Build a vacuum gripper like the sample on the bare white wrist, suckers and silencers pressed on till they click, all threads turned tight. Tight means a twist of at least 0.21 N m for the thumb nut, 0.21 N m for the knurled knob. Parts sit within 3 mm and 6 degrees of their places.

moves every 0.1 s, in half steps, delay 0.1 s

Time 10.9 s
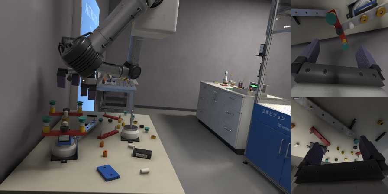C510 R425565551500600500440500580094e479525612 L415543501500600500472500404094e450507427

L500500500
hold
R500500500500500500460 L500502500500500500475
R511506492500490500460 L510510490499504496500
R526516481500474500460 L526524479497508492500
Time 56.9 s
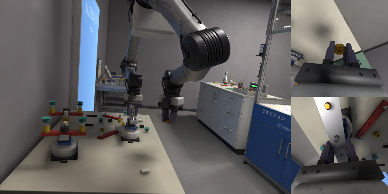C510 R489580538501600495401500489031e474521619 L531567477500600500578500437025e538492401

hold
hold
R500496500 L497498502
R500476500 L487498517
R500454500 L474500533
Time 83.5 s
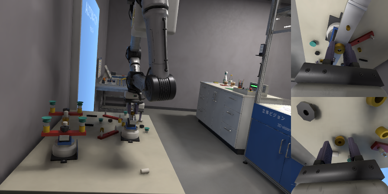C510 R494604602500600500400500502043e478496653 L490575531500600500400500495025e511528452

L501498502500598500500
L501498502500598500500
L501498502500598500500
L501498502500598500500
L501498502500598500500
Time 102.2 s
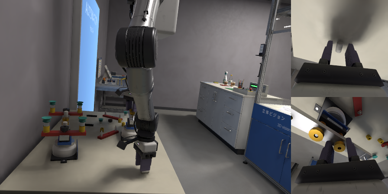C510 R488576544500600500411500545034e491519626 L507604444500600500460500592035e494496393

R500500500502398499500
R499500498500396500500
R500500500499396498500
R500500500499398498500e421496485
R500500500500398500500
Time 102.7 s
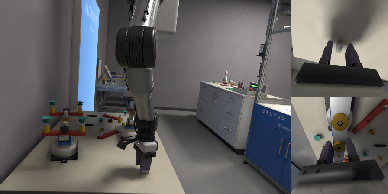C510 R488576544500600500409500459034e475518624 L507604444500600500460500592035e494496393

R499500498500398500500
R502500499502398499500
R500500500502398499500
R499500498500396500500
R500500500500396500500e421482455
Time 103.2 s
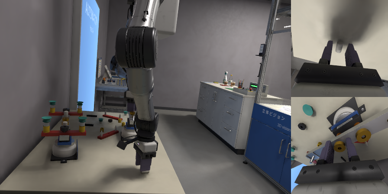C510 R488576544500600500482500402034e455516618 L507604444500600500460500592035e494496392

R500500500502398499500
R500500500502398499500e439480455
R500500500500398497500e466488473
R500500500499422498500e490496493
R500500500500462500500
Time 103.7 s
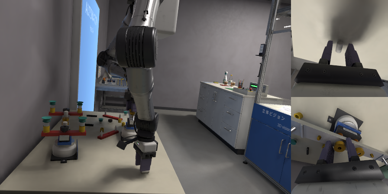C510 R488576544500600500572500431034e438512607 L507604444500600500460500592035e494496393

hold
hold
R500500500500502500466
hold
hold
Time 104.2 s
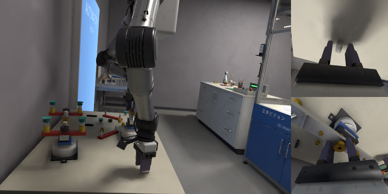C510 R488576544500600500583500444034e438512606 L507604444500600500460500592035e494496393

hold
hold
hold
R500498500500522500500
R500498500500564500500
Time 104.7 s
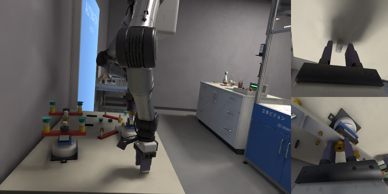C510 R488576544500600500579500438025e439512607 L507604444500600500460500592035e494496393

R500498500500594500500
R500498500500602500500
R500498500500604500500
R500498500500604500500
R500498500500604500500
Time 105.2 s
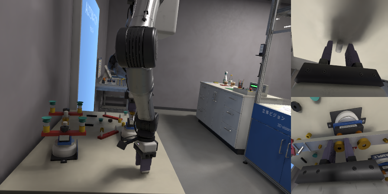C510 R488576544500600500506500400025e454516617 L507604444500600500460500592035e494496393

R500498500500604500500
R500498500500604500500
R500498500500602500500
R500498500500602500500
R500498500500604500500
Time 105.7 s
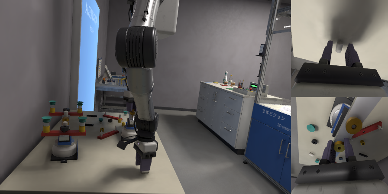C510 R488576544500600500421500439025e475518624 L507604444500600500460500592035e494496393

R500498500500604500500
R499498498501602502500
R499498498501602502500
R499498498500604500500
R499498498500604500500e575494488
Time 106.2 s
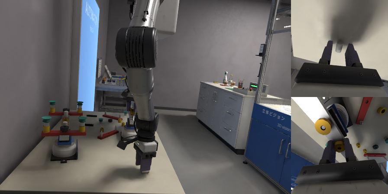C510 R488576544500600500405500533025e496519625 L507604444500600500460500592035e494496393

R499498498500602500500
R499498498500602500500
R499498498500602500500
R499498498501604502500e579486466
R499498498501604502500
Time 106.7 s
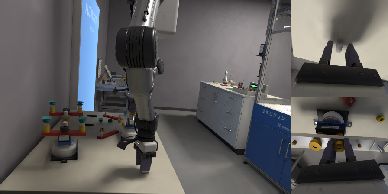C510 R488576544500600500475500597025e518516619 L507604444500600500460500592035e494496393

R499498498500602500500
R499498498500602500500
R499496498500602500500e577474435
R497496500500602500500
R497496500500602500500e566468421
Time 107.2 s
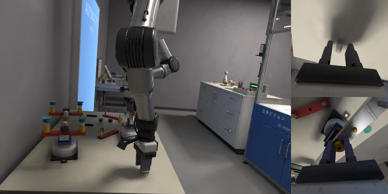C510 R488576544500600500566500575025e539510605 L507604444500600500460500592035e494496393

R497496500500604500500
R498496501500580500510e543470430
R500496500500538500509
hold
hold
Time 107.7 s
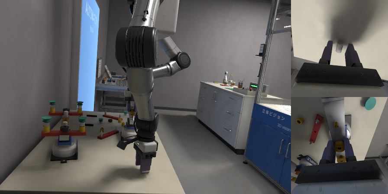C510 R488576544500600500598500518025e552503587 L507604444500600500460500592035e494496393

hold
R500500500
hold
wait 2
R500500500500456500500
R500500500500412500500e451534579
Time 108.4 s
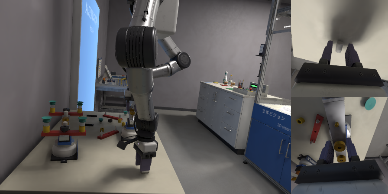C510 R488576544500600500598500519034e553503587 L507604444500600500460500592035e494496393

R500500503501396502500
R500500500500396500500e429534583
R502500499500396497500
R498502501502396499500
R500502500500398500500e417524559
